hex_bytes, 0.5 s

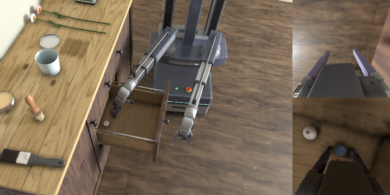R -162 1647 1036, -29 96 1, 4 0 100, 63. L 289 1657 824, 0 100 0, -100 0 8, 80. Camera 1664, 3 82 58, 100 -3 0

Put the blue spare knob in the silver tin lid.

8107F77E4800800800B667FC8017EC800800800000
